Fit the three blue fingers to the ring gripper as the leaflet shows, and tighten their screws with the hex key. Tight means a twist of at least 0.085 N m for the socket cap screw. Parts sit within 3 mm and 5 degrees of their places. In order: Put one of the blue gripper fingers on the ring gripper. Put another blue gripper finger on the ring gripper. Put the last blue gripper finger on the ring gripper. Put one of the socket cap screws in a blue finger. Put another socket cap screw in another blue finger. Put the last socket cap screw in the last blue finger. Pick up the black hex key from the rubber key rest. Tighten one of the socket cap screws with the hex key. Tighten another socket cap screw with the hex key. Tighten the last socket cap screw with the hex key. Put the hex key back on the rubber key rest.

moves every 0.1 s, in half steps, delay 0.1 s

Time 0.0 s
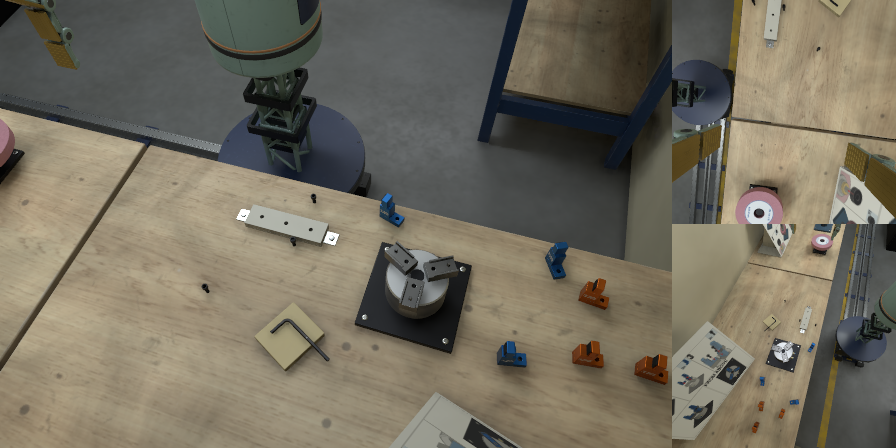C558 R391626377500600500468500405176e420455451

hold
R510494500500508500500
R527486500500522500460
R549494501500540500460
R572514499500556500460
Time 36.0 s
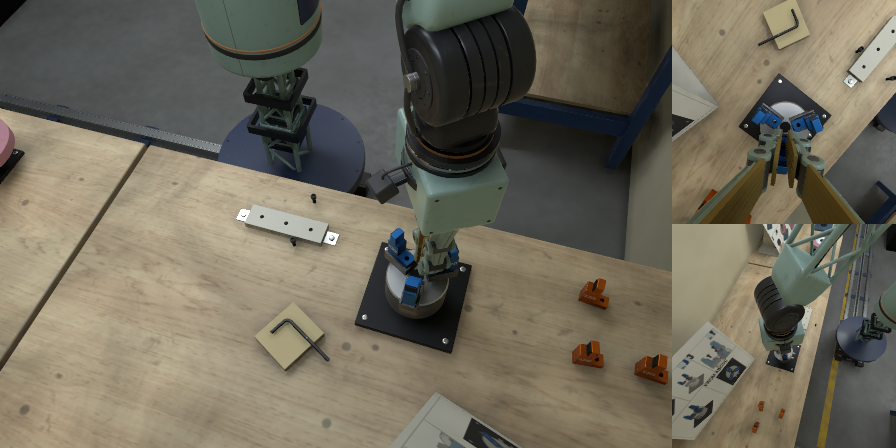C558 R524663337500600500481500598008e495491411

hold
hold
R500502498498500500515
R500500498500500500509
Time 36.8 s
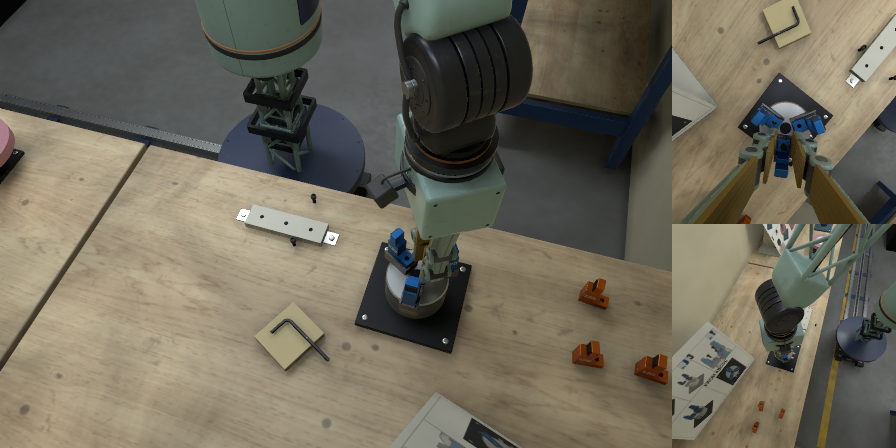C558 R524664337500600500481500598023e496492411

hold
hold
hold
hold
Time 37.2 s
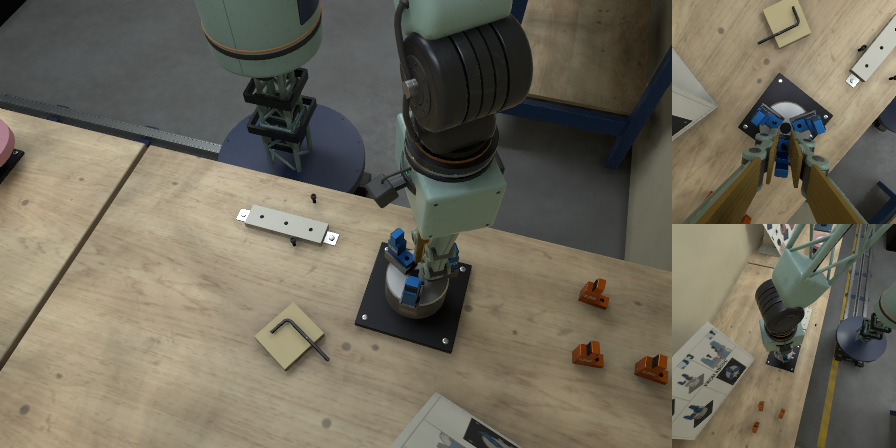C558 R524664337500600500481500598017e496492411

R500470500
R498436502500498500500
R490408508500490500500
R481410520500476500505
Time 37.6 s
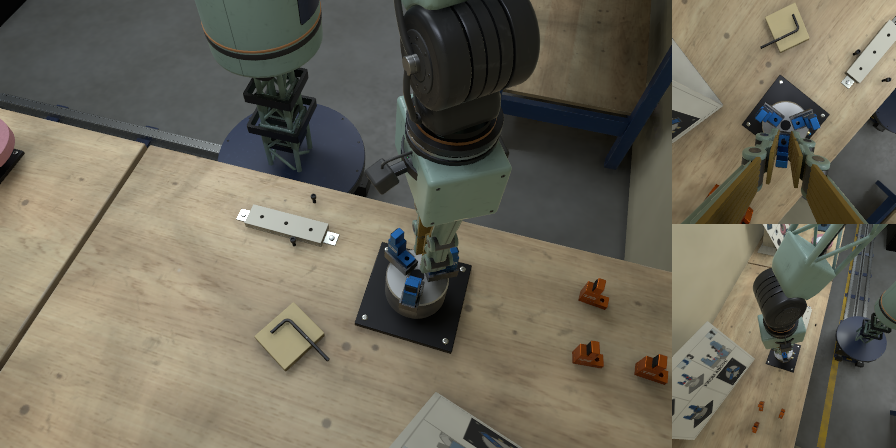C558 R523653338501600499478501598017e493485416

R465448537502452500500
R449490554502432500500
R440524559502422502500
R437530562502420502500
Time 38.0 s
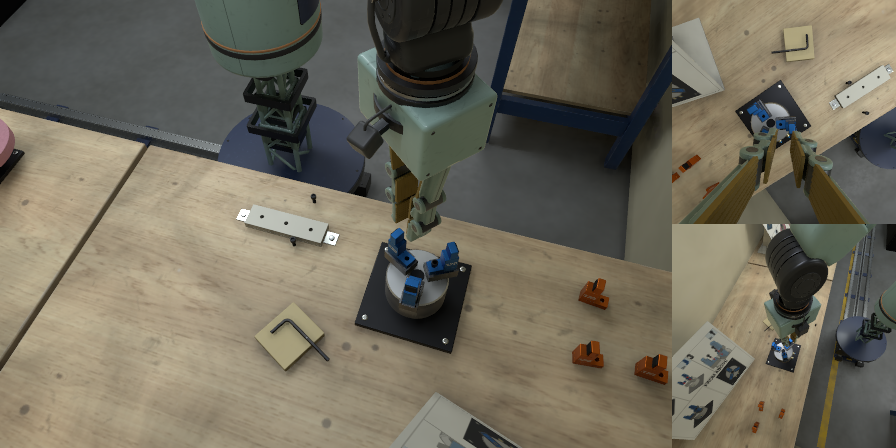C558 R514648347501600499439501579022e487476423

R441530565502420502500
R441532563503422503500
R441532563503422503500
R440530560502422502500
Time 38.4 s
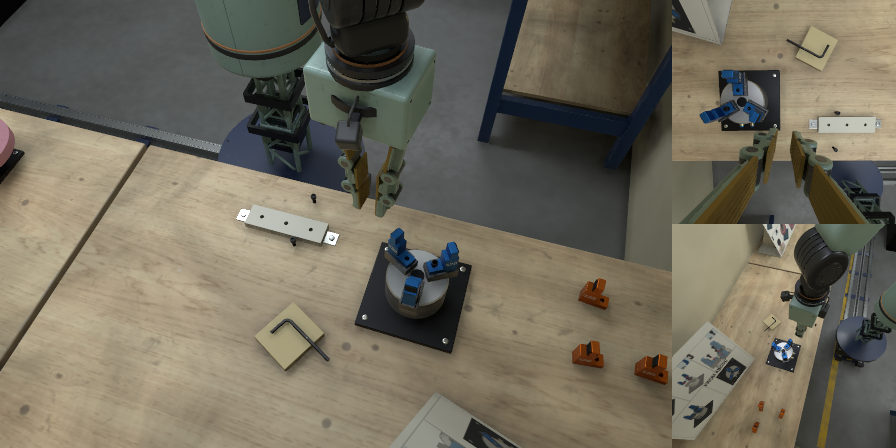C558 R502655361501600499405501533022e482473425

R442530561502422502500
R442528561502422502500
R442528559503424503500
R444530557503426503500
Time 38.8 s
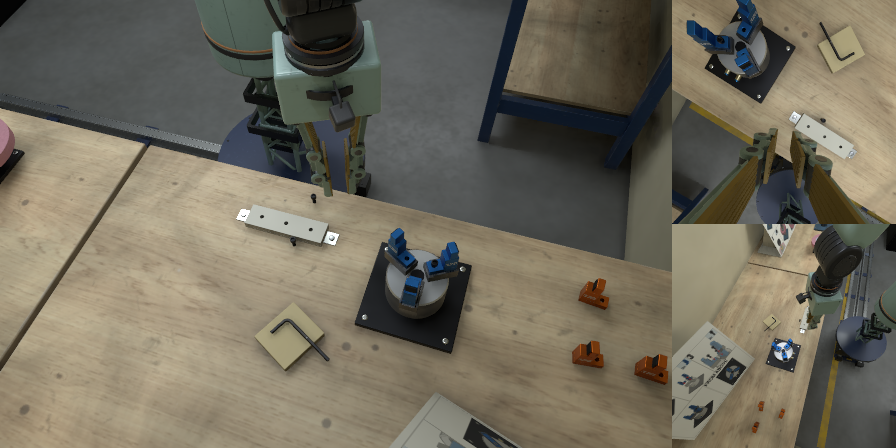C558 R490661373501600499403501477022e476471426

R457544548502442502500
R470562532502460502500
R486564515503480503500
R495552505
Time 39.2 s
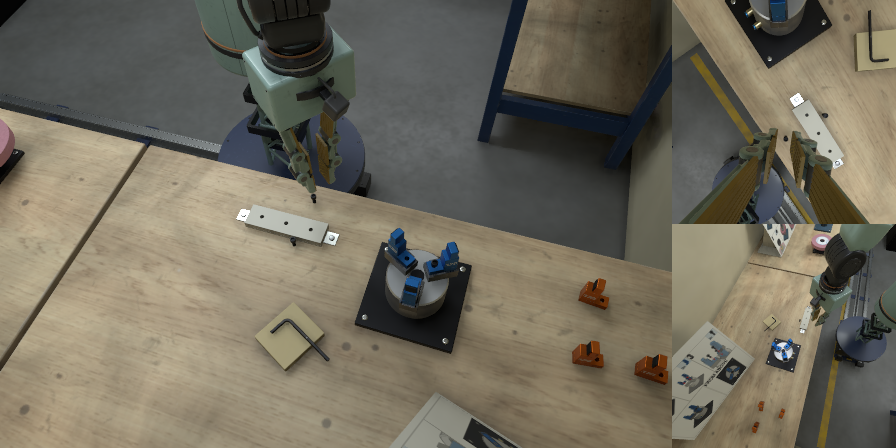C558 R483672380501600500415501447022e474476420

R500528502
hold
R500500500
hold
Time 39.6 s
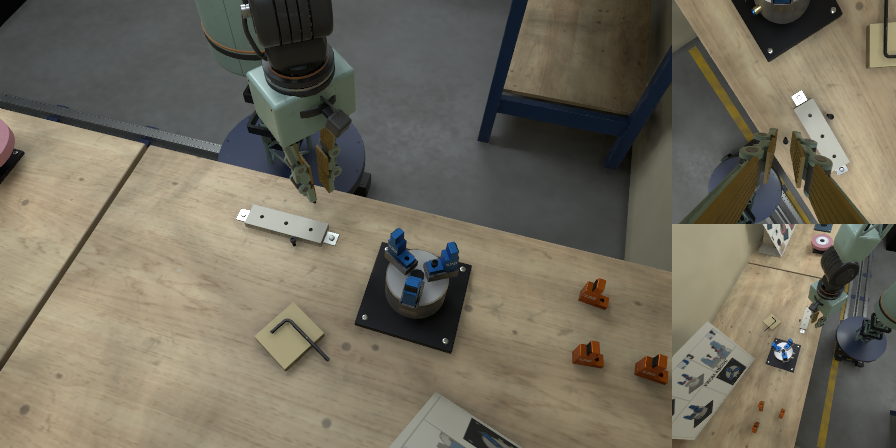C558 R483676381500600501415500447022e475479417

R500502500
R496516501
R490534500
R490544500
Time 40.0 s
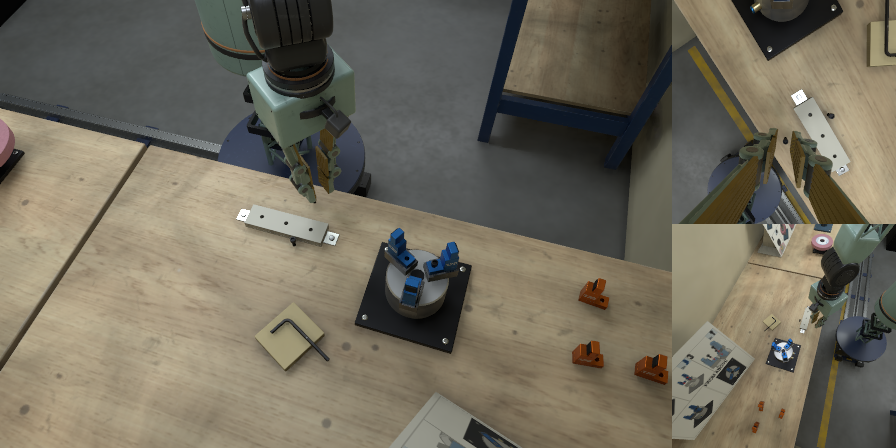C558 R482679381500600501415500447022e475482414

R496540501
R500524500498500500500
R500510500
hold
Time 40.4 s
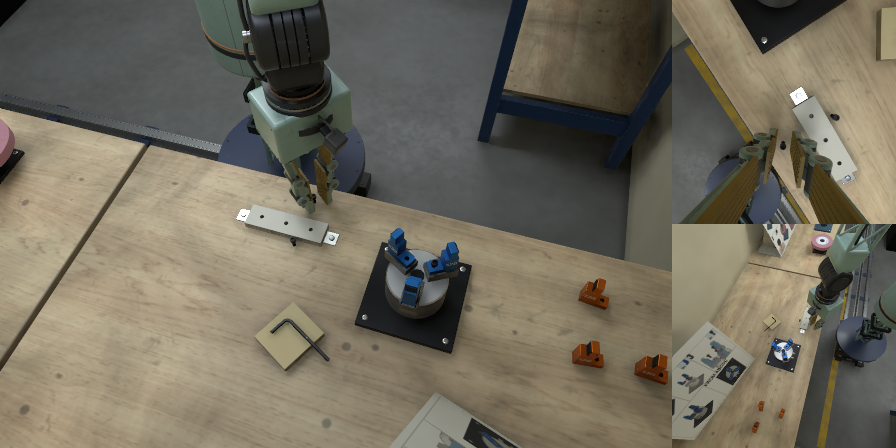C558 R482685381500600500415500447022e475486410

R500500500500500500478
hold
hold
hold
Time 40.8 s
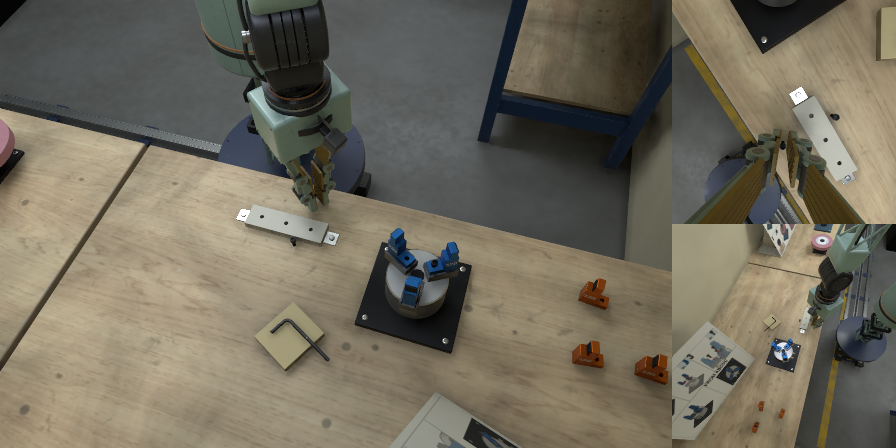C558 R481685381500600501415500447008e475486410

hold
hold
R505468495500498500500
R513436487
R534418465500496500500
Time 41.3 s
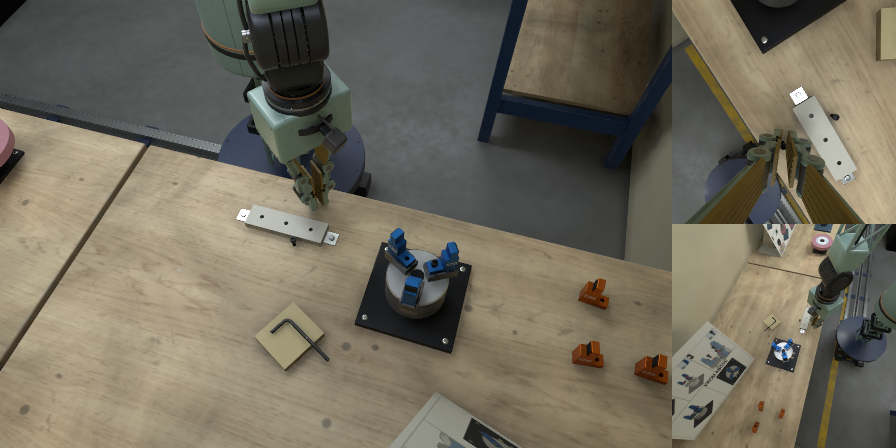C558 R482681380500600500415500447008e475481415

R555428438500494500500
R568434423502492500500
R571434421500492500500
R571432421498492500500
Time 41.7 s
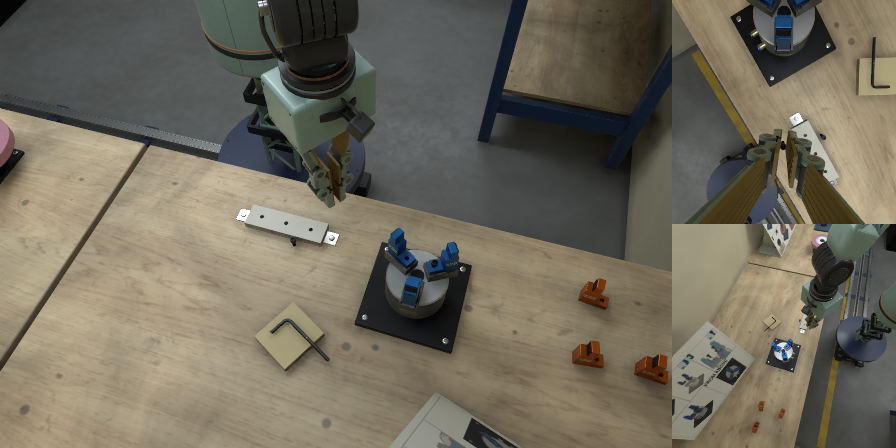C558 R493665368499600501418500443008e480476421

R572432422498490498500
R572434422498490498500
R571436421498492498500
R571444421498492498500
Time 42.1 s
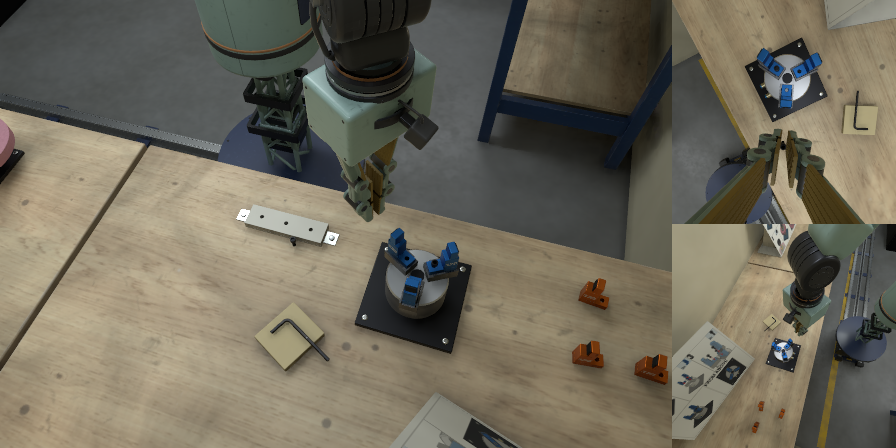C558 R507651352499600501422500438008e486476423

R565462426498492498500
R546520451
R521572478
R503586495
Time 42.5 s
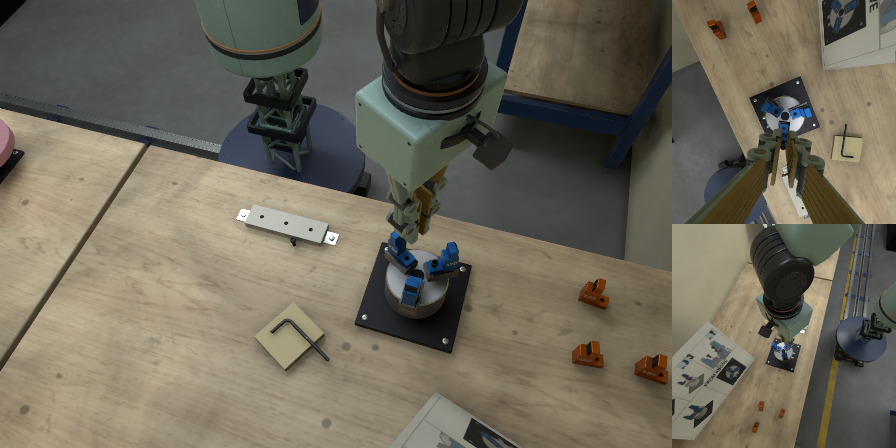C558 R518649340499600502424500434008e491484417

R498560500
R498530502
hold
hold
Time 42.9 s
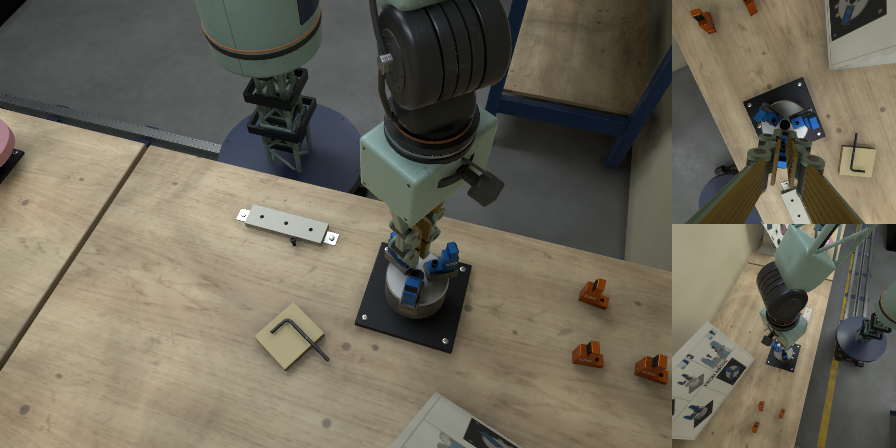C558 R518660339500600500424500435008e492487414

hold
R500508498
R502514498
R500518498
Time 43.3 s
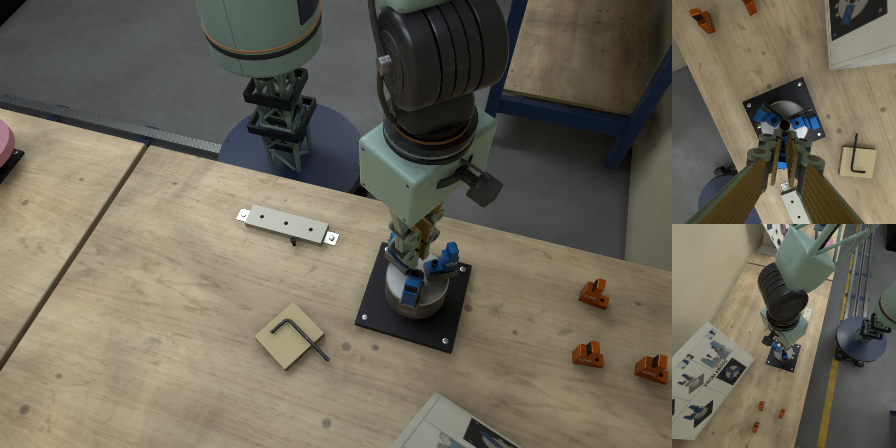C558 R518660339500600500424500435008e492488413

R500516500
R500516502
R500516502
R500510500
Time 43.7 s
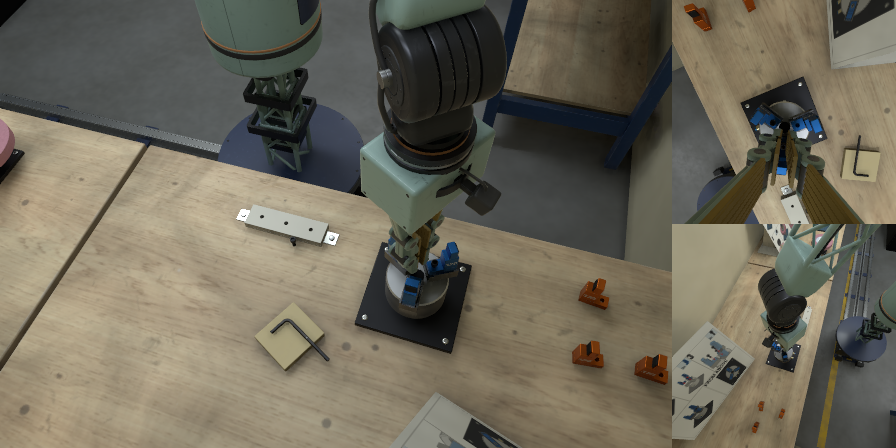C558 R519664339500600500424500435008e493490411

hold
hold
R500502498500500500514
R500500498500500500509
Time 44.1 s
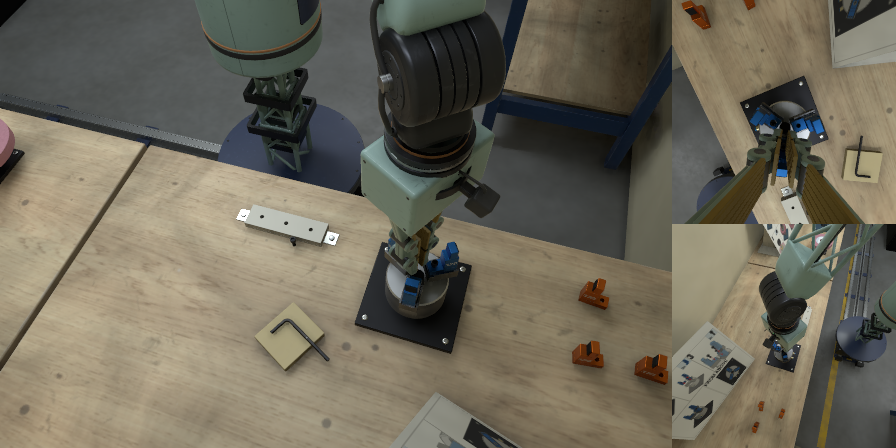C558 R519664339500600501424500435008e493490411

R500500500
hold
hold
hold
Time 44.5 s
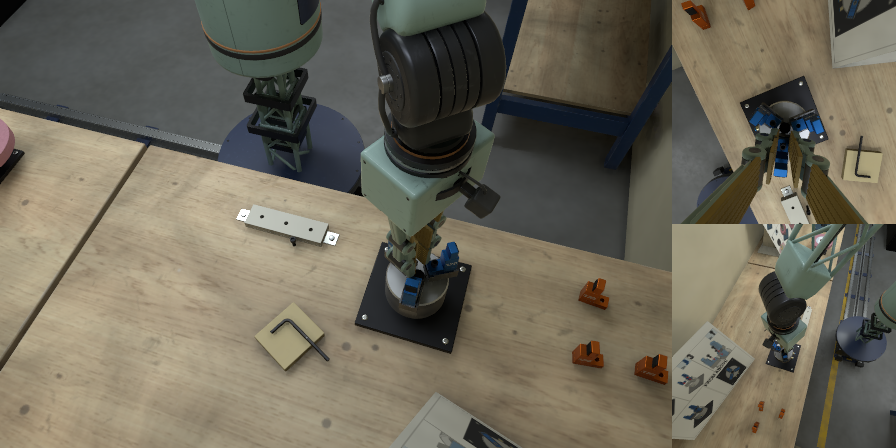C558 R519664339500600500424500435017e493490411

hold
hold
R500466500
R500430500
R498398502498498500500
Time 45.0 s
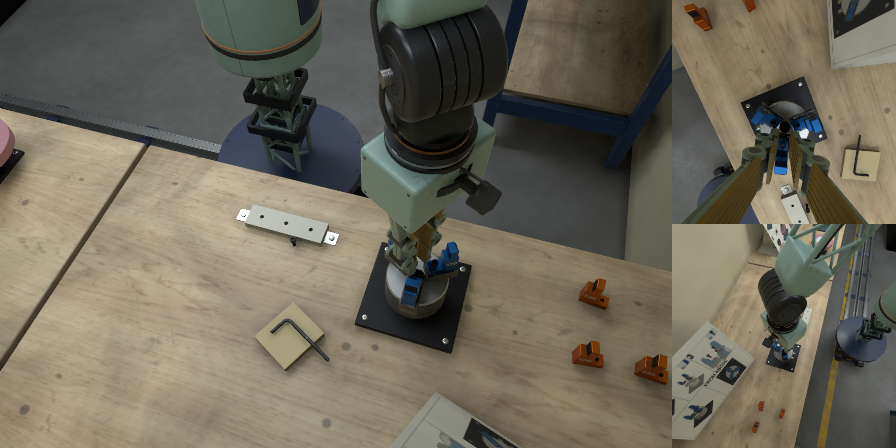C558 R519658339500600500424500435017e492486415

R491396502500496500505
R468428514502490500500
R445470525502486500500
R432522530502482500500
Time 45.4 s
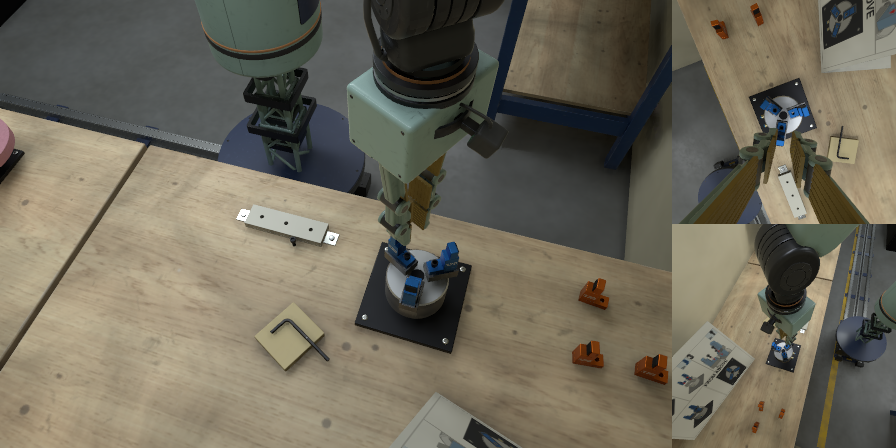C558 R513643342500600499429500430022e486476423

R432546530502480500500
R432558530502480500500
R434558531502482502500
R434556531502482502500
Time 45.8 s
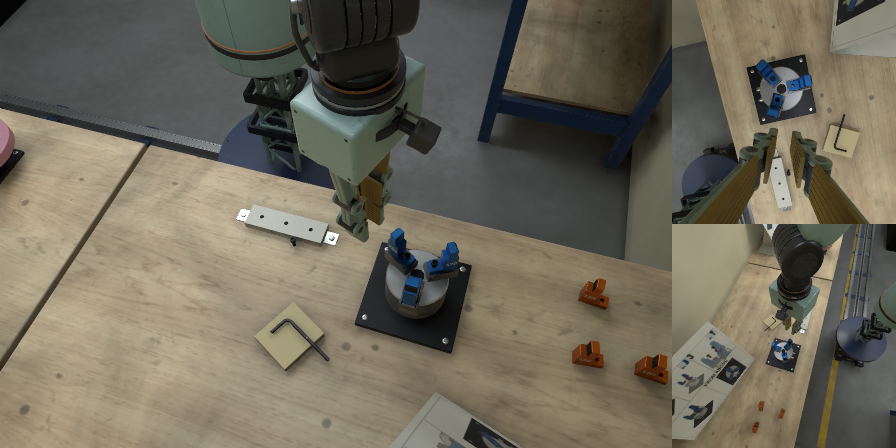C558 R499653348501600500439500421022e479477420

R434558531500482502500
R432558530500482502500
R434558531500482502500
R434556529502482502500
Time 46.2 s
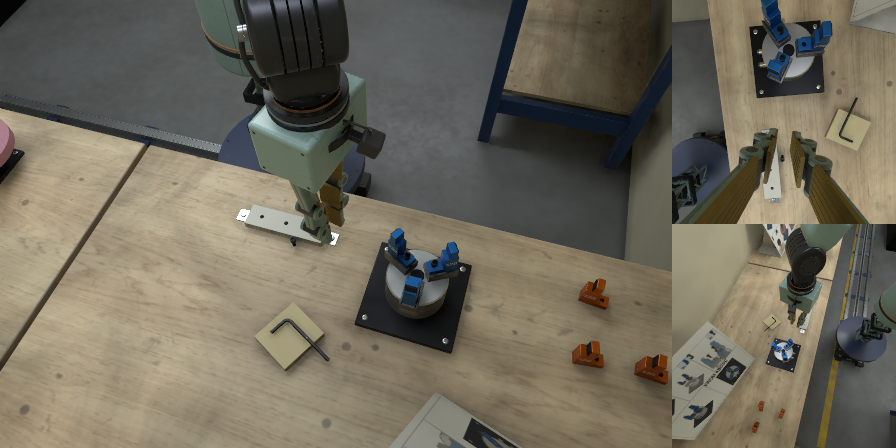C558 R485666355501600500450500413022e473480415

R437554527502482502500
R450544524500486502500
R463532519500490502500
R481516510500494502500
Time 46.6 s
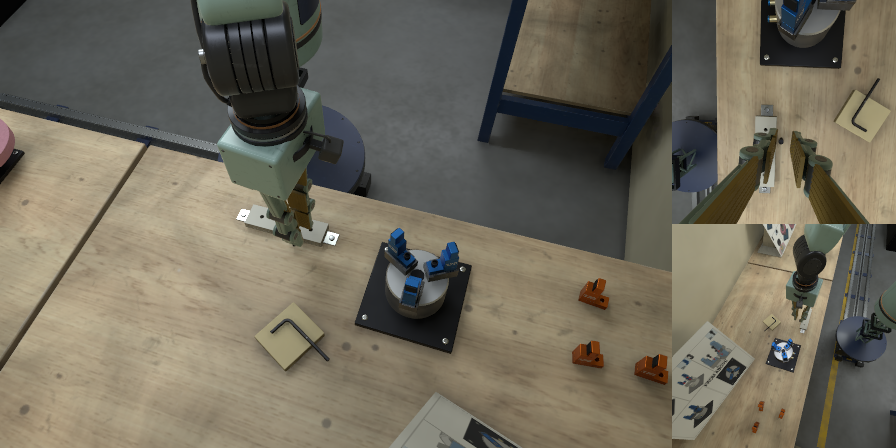C558 R474675360501600500460500408022e467484410

R493504503
hold
hold
R504520501
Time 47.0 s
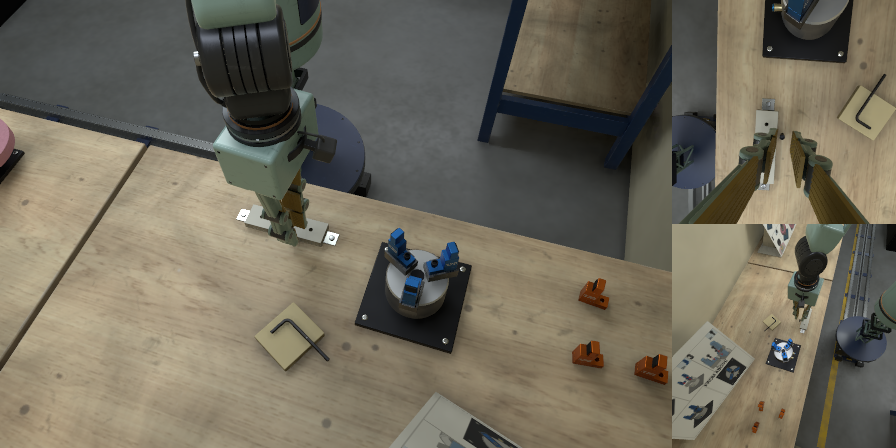C558 R473676360500600500461500408022e466484410

R508540500
R506548499
R502536500
R500520502
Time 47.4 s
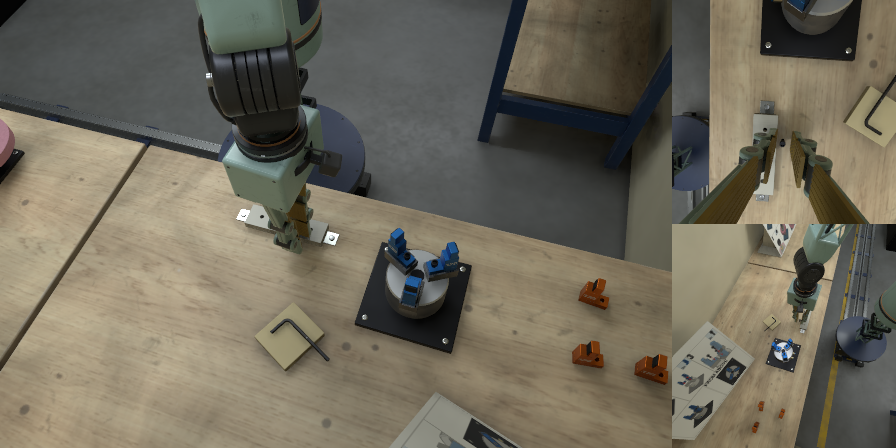C558 R474684360500600500461500408022e468490405

R502508500
hold
R500502498500500500478
hold
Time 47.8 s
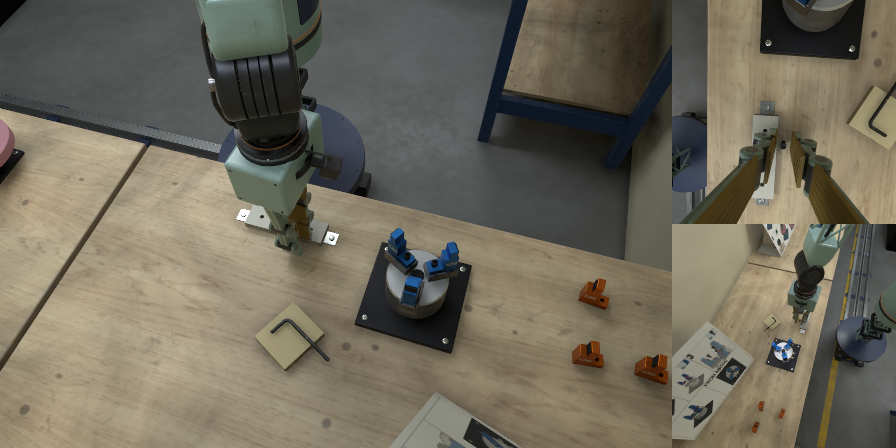C558 R474685360500600500461500408022e468491405

hold
R500500500
hold
hold
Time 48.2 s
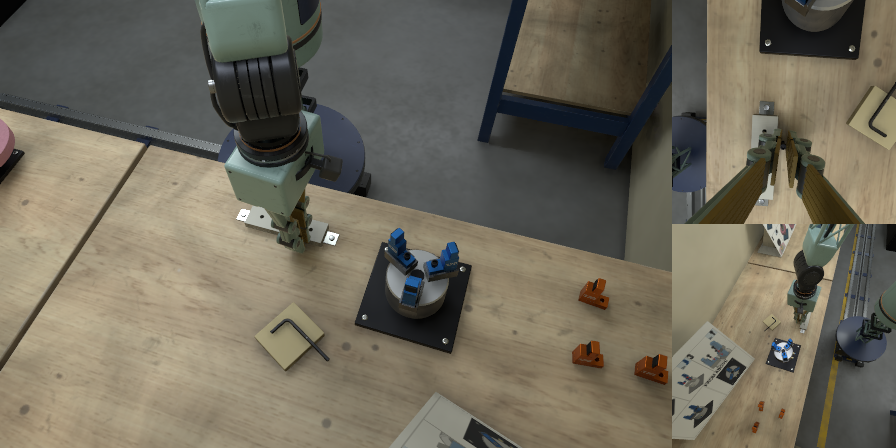C558 R474685360500600500461500408008e468491405

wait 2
R500466500
R502432500
R506400499500494500500
R514396491502484500500
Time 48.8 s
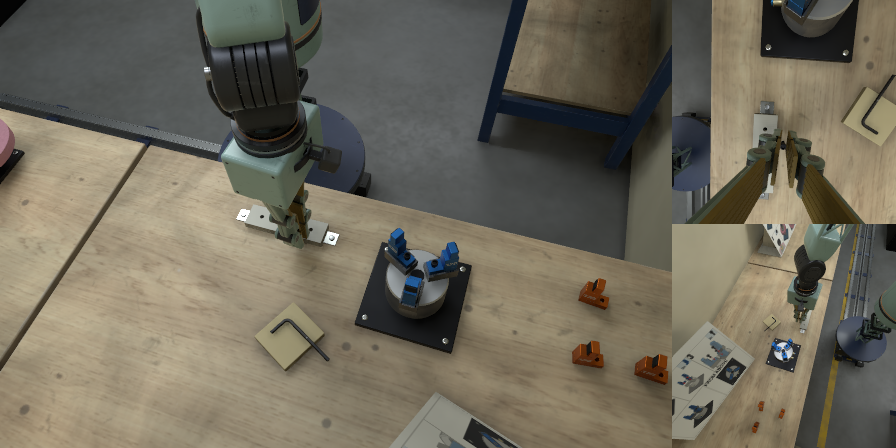C558 R475675360500600499461499408008e467482412

R538410478504460501500
R561434464502438500500
R575460455502424500500
R580468454502418500500
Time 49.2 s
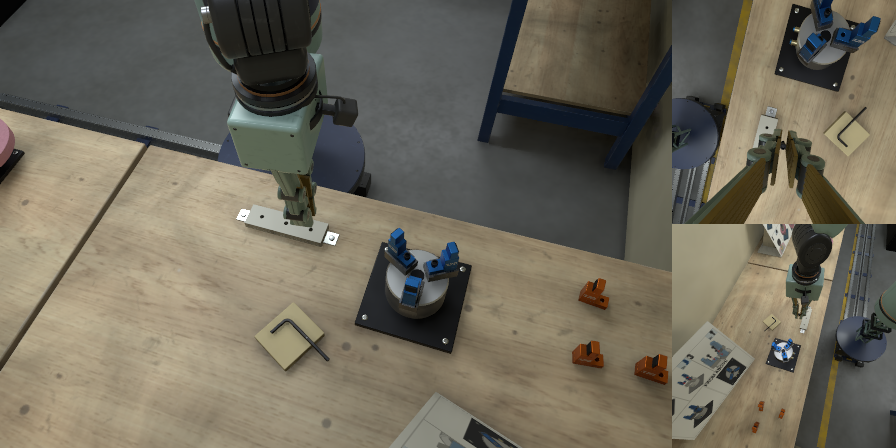C558 R484659355500600500494500400008e473476419

R580476452500418500500
R582478453498418498500
R582478454498418498500
R580476454499418496500
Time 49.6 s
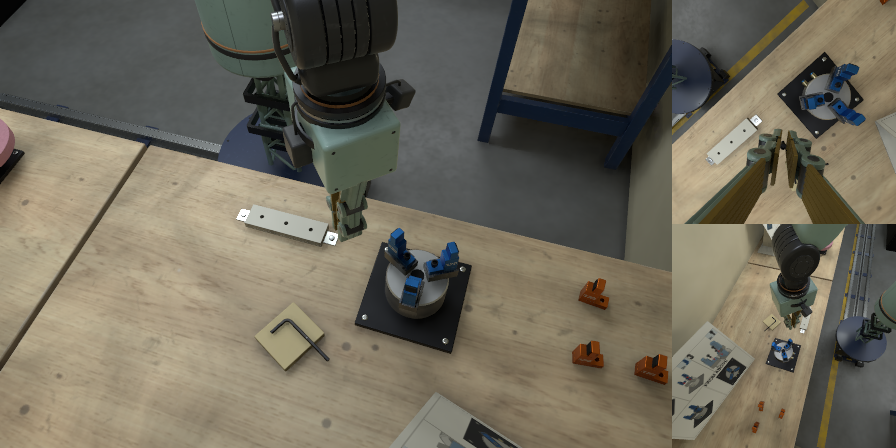C558 R500653345499600501551501414008e482479418

R580478452499418496500
R575482455498422498500
R559514466498440498500
R540548476498460498500
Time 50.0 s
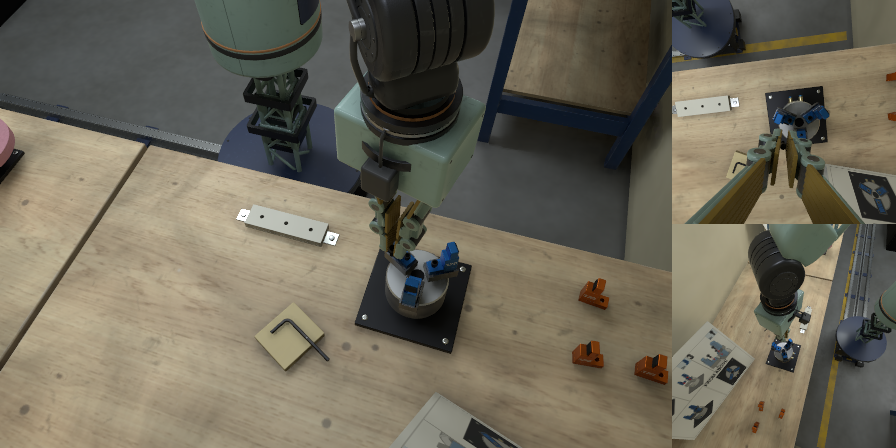C558 R516649335499600501590502456008e490485415

R519560488497480495500
R505550497
R498526502
R498512502
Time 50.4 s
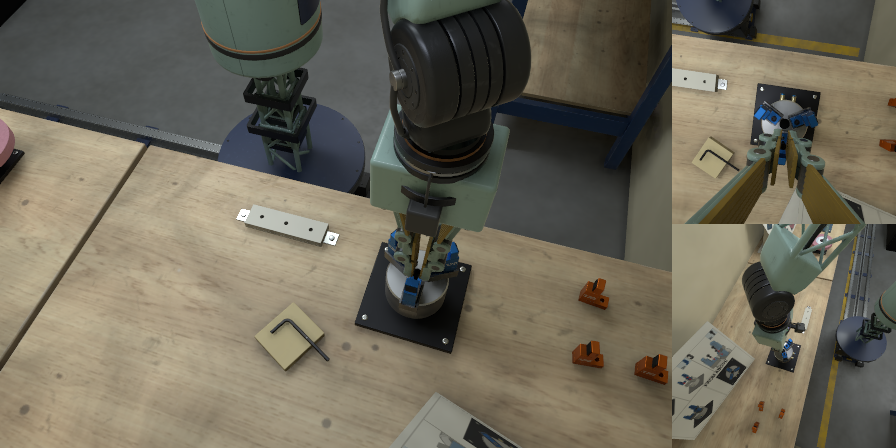C558 R520659333500600500595500468008e492490411

hold
hold
R500508500
R500514502
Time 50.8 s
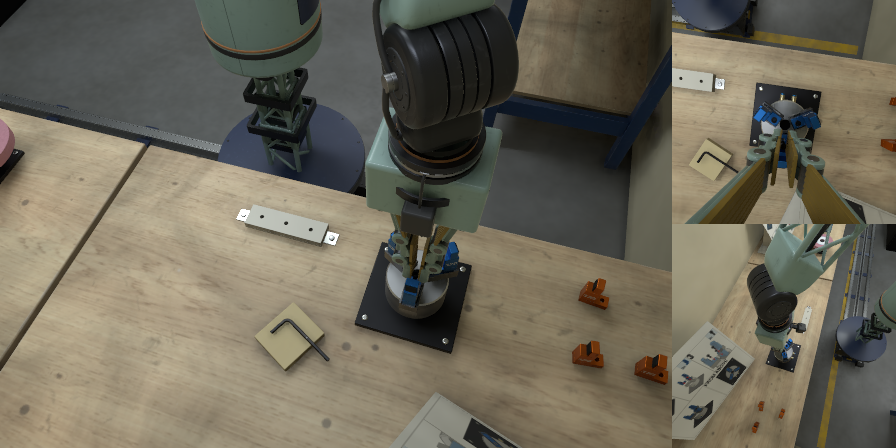C558 R520660333500600500595500468008e492490411

R500518500
R500516500
R500514500
R500514500
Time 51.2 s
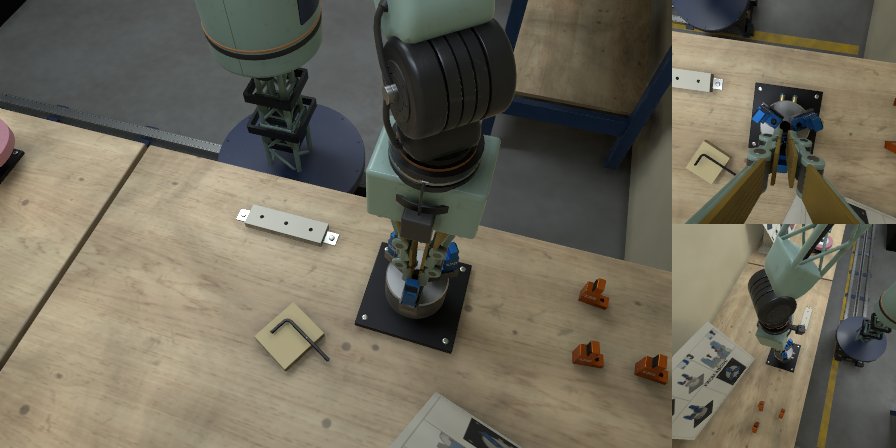C558 R520663333500600500595500468008e493492409

R500510500
hold
R500502500
hold
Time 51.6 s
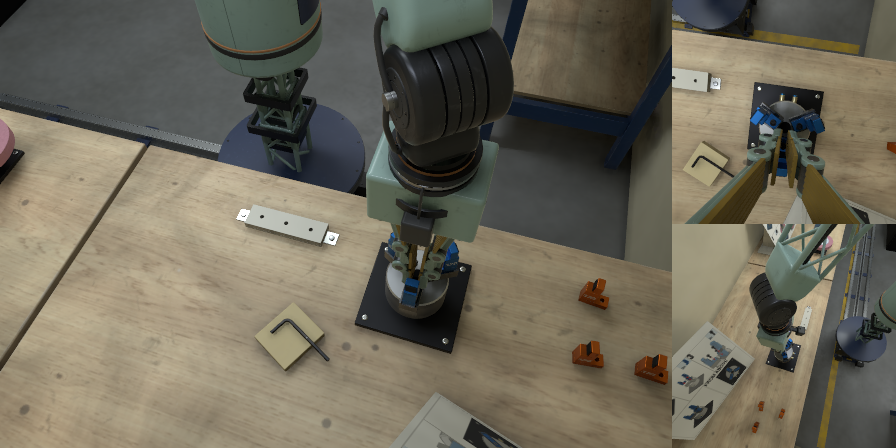C558 R520664333500600500595500468008e493493409

R500502500500500500514
R500502500500500500509
R500500500
hold
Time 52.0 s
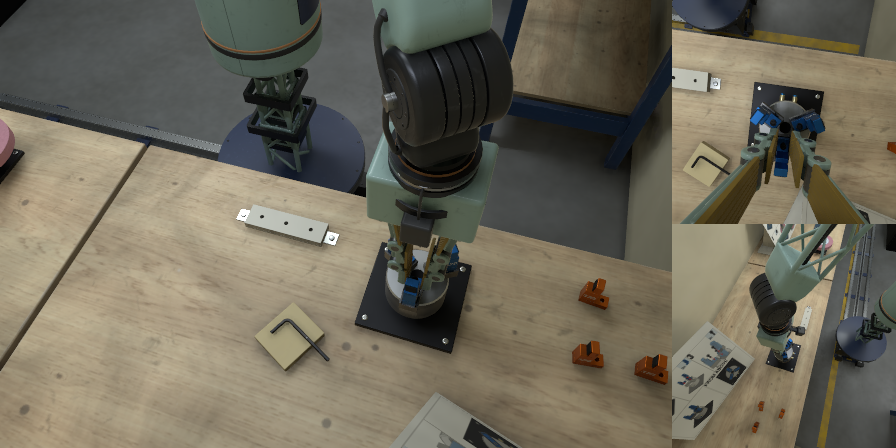C558 R520664333500600500595500468017e493493409

hold
hold
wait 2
R500456500
R500414502502502500500
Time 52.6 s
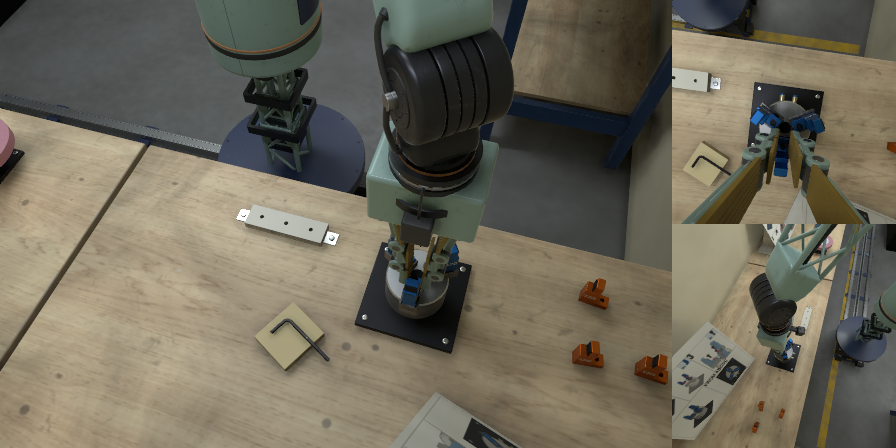C558 R520662333500600500595500468017e492491410

R497394514505518497500
R494416525510536492503
R490458537517556487500
R492492545522570484500
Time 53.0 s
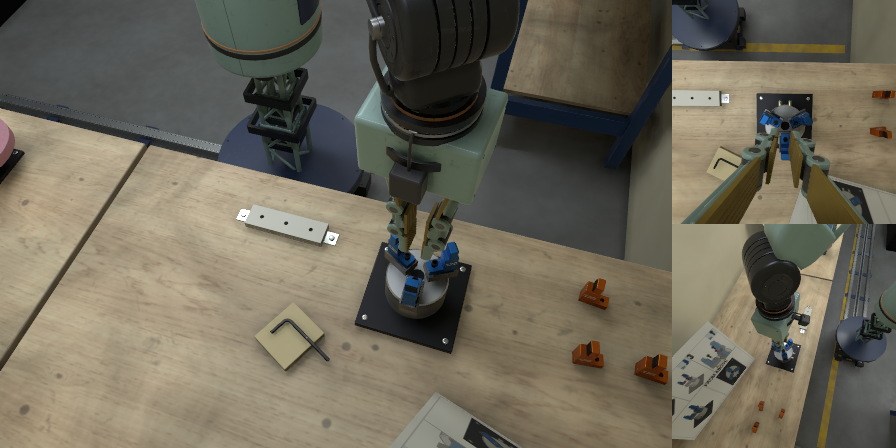C558 R519644338506600504584497446020e487481418

R494518546526578485500
R495518542526580485500
R495512540528580486500
R497510534528580486500
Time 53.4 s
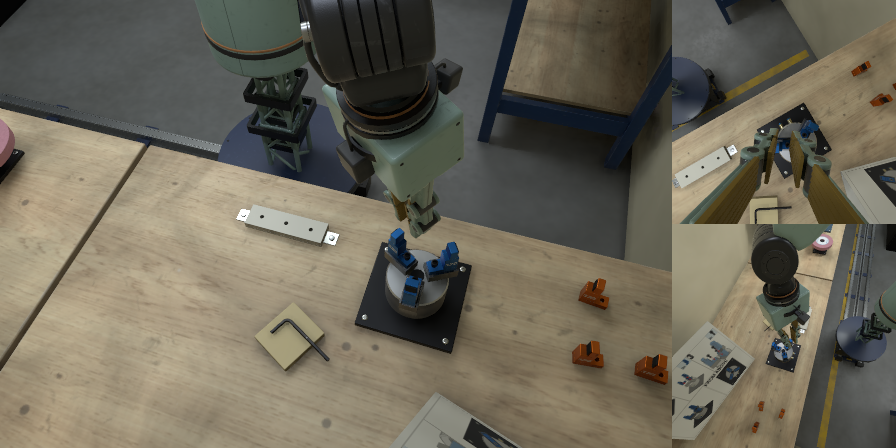C558 R518648347520597512542503409020e480481416

R499508531530578486500
R500504527532578486500
R500502520534578487500
R499500516534578487500
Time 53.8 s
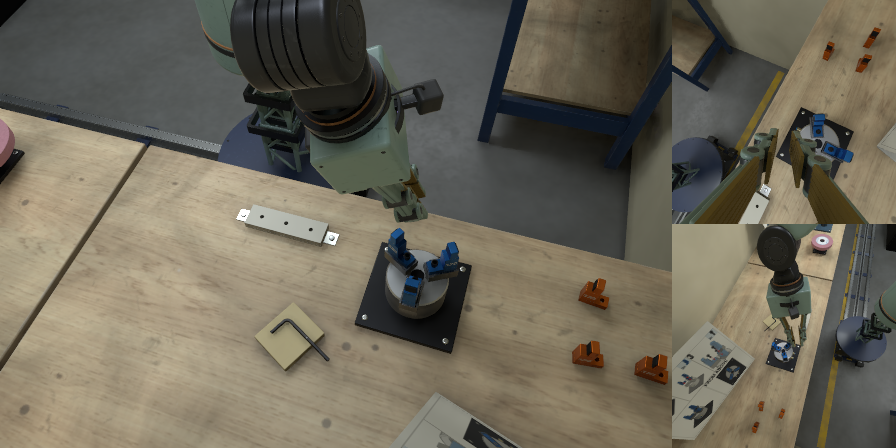C558 R518649352537592516488521403020e472481414

R497498512534576487500
R495496505536576487500
R494494501538574488500
R493494496538574486500
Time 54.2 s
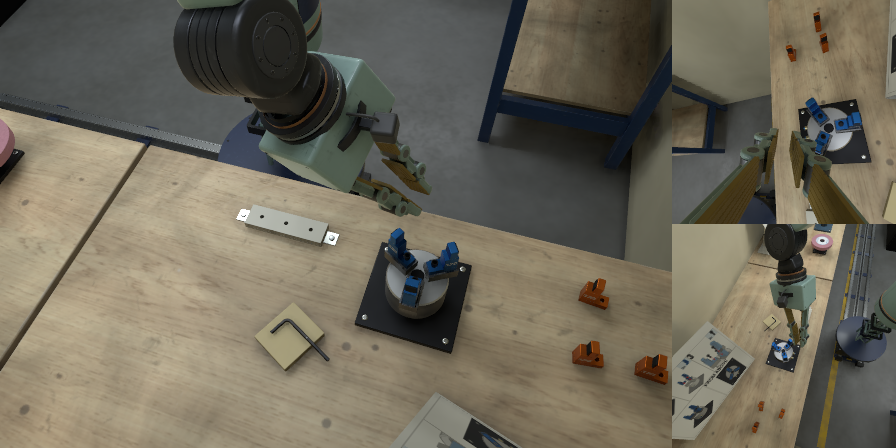C558 R517648354552585513444545430020e465481413

R490494492538574486500
R486492489538574486500
R485490484538572484500
R482490482538572484500
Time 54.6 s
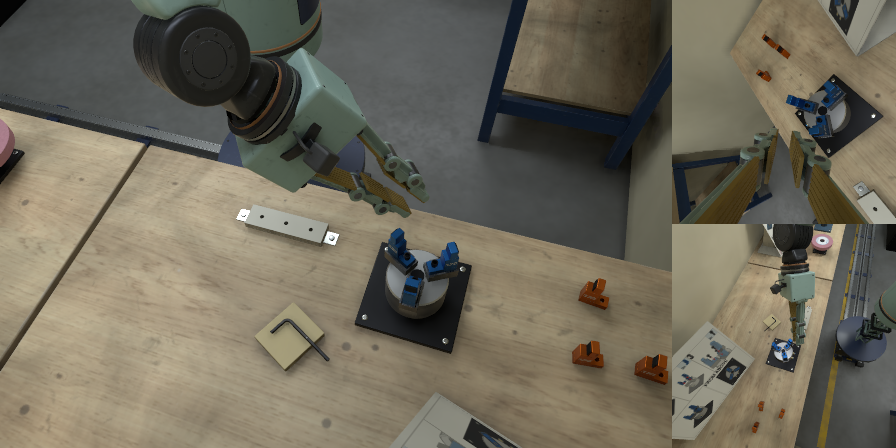C558 R515646352564577503425564482020e457481412

R474492478540570484500
R472492478541570482500
R467492472539570480500
R463492471539570480500
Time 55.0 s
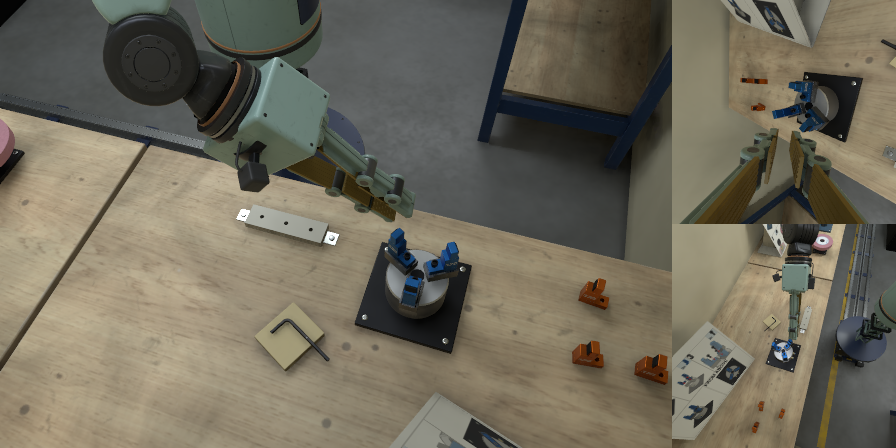C558 R509644347572569490439569539020e449482412

R455492470541568480500
R454494469542568478500
R448496468540568476500
R443496471538568476500
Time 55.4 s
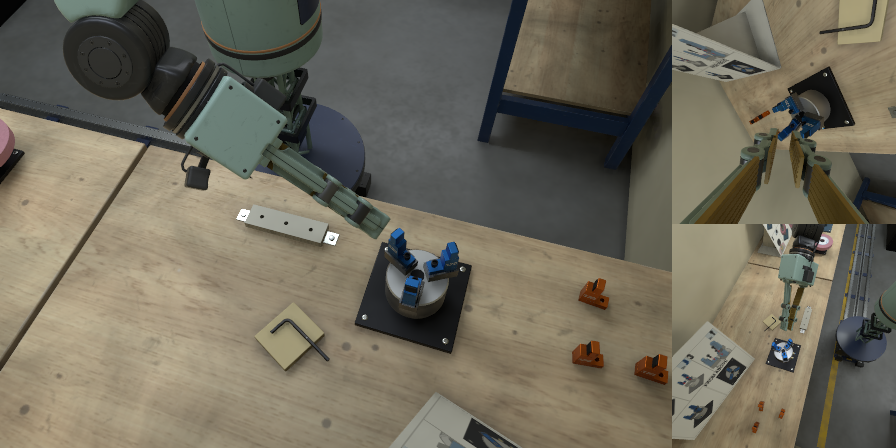C558 R499643341573563473480557580020e442482412

R437498470539566474500
R433500471539568474500
R426502473537568471500
R421506477535568471500
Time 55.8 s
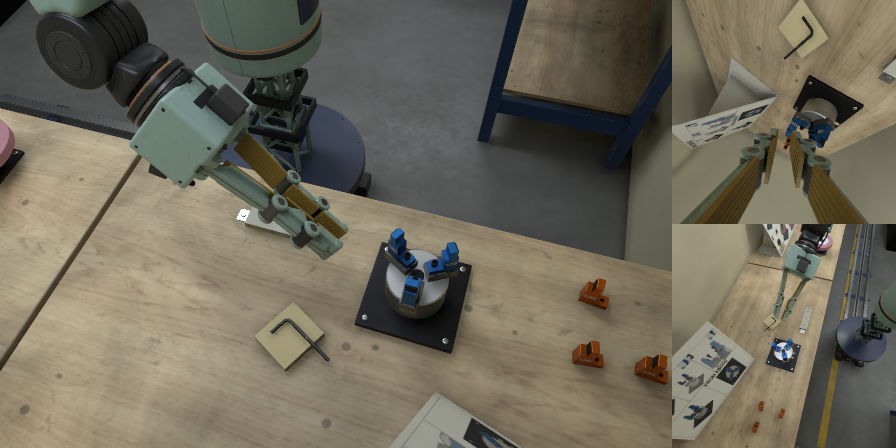C558 R485643335568559456531531590020e434482413

R417524478533566470500
R422548481531560472500
R443578490521544480500
R466602495510526490500
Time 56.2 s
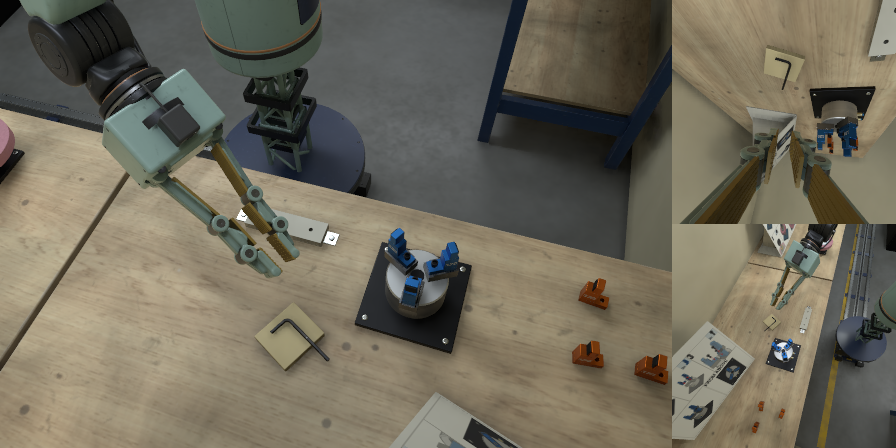C558 R470651331559557443569502573020e426489408

R488614497
R498610500500504500500
R502588500
R502562500
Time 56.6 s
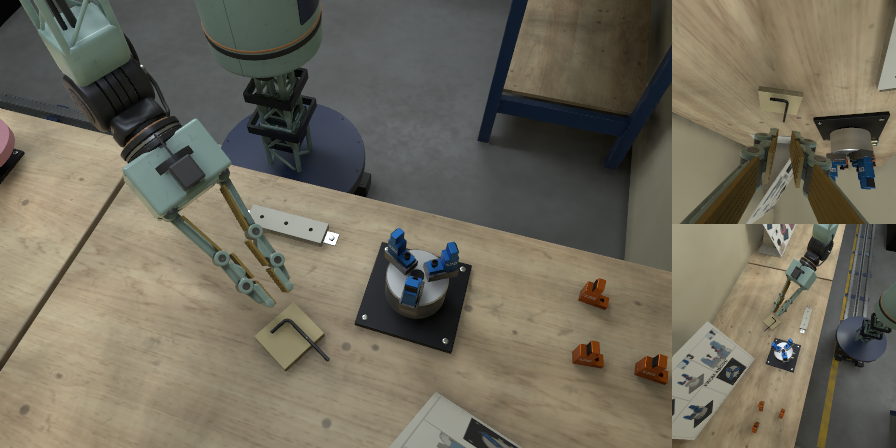C558 R468673331557556441572499569020e422508394

R502532500
hold
R500500502502500502500
hold
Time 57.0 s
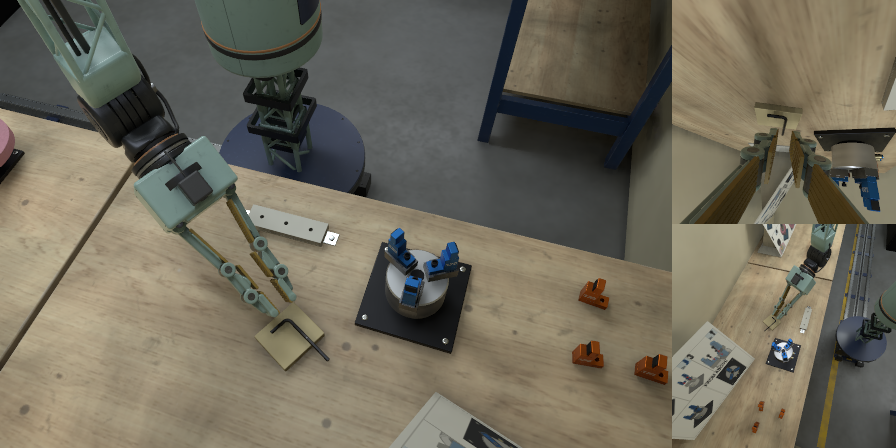C558 R468677331557557441572500569020e422512392

R502500500
hold
hold
hold
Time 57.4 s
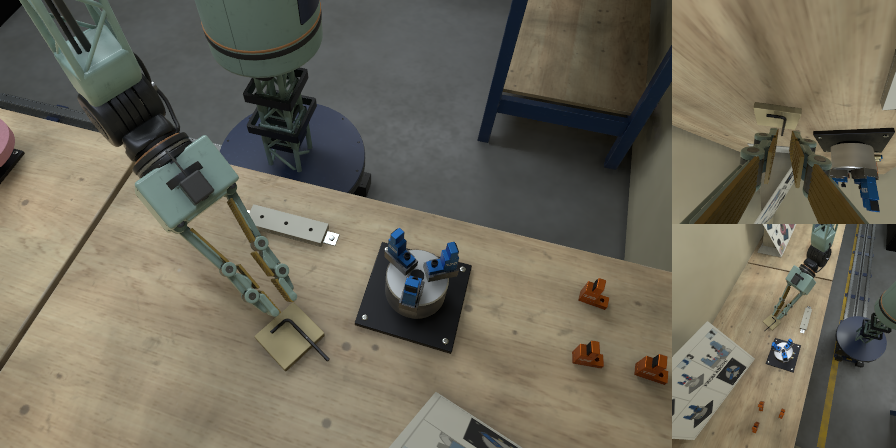C558 R468677331557557441572500569020e423511392

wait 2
R514518485500500500494
R525532469
R528536465
R520524476
